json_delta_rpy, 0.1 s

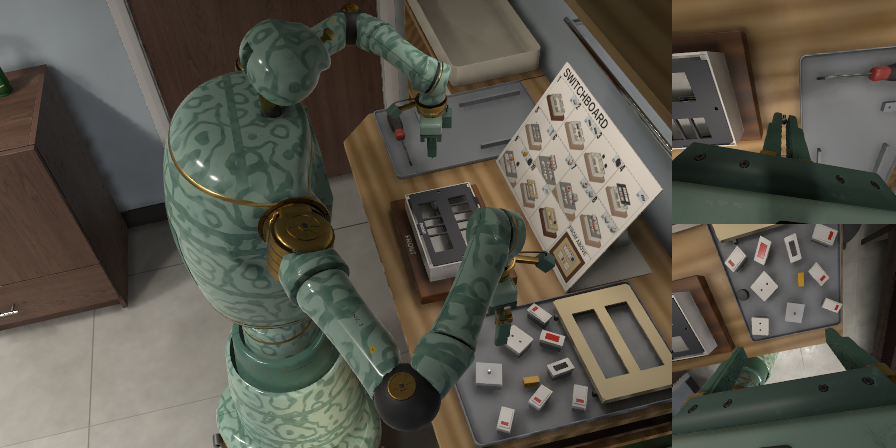R 384 -337 197, 0 0 -100, 0 -100 0, 110. L 440 182 116, 1 1 -100, 32 95 2, 8. Base. Camera 85 -1005 1242, 6 67 -74, 97 -21 -11

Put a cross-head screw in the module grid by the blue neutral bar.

{"left": {"position": {"x": -4.1, "y": -22.2, "z": 1.0}, "rotation": {"roll": -0.1, "pitch": 0.0, "yaw": 7.0}, "grip": 0.00}}
